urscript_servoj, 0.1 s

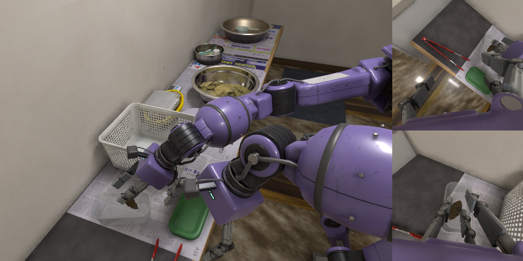R joints 120 11 -59 40 -137 60 53, 861 233 110, 67 21 -72, 16 -98 -13, 27. L joints 20 129 15 106 103 -55 -102, 644 359 220, 47 7 -88, 60 -76 26, 115. Torso joints 275. Camera 577 643 722, 15 -75 -65, -98 -19 -1
servoj([2.0982, 0.1905, -1.0366, 0.7027, -2.3893, 1.0388, 0.9302]) # right
rq_move(202) # right
servoj([0.3498, 2.2573, 0.2567, 1.8451, 1.7964, -0.9582, -1.7791]) # left
rq_move(26) # left
set_torso([0.275])

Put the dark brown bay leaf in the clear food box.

servoj([2.1016, 0.0995, -1.0372, 0.4899, -2.3758, 0.9117, 0.8593]) # right
rq_move(206) # right
servoj([0.3519, 2.2563, 0.2562, 1.8461, 1.7959, -0.9594, -1.7787]) # left
